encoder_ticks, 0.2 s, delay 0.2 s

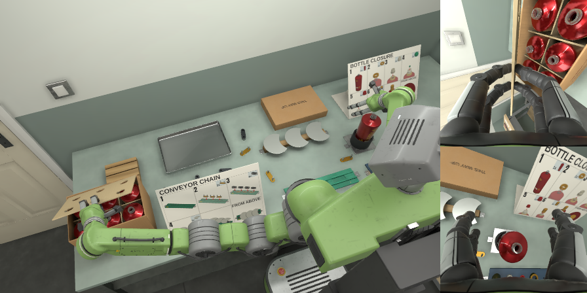R joints 25 -31 94 65 42 -106 88, 553 -375 267, 64 -14 -75, 13 -95 29, 126, tips 18 -74 147, 18 74 147, -18 74 147, -18 -74 147. L joints 78 47 42 22 79 -100 -31, 401 826 340, 80 20 -57, -57 -8 -82, 0, tips 18 7 146, 18 -7 146, -18 -8 146, -18 6 146. Torso joints 680. Base. Camera -169 476 1297, 56 -13 -82, -30 -95 -6
2331,1691,3118,2790,2524,845,3046,126,18,-74,147,18,74,147,-18,74,147,-18,-74,147,2939,2585,2527,2303,2945,915,1700,0,18,7,146,18,-7,146,-18,-8,146,-18,6,146,680,0,0,2048

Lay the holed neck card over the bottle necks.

2331,1692,3118,2790,2524,845,3046,126,18,-74,147,18,74,147,-18,74,147,-18,-74,147,2941,2576,2495,2312,2938,955,1654,0,18,-12,135,18,13,137,-18,17,132,-18,-19,131,680,0,0,2048
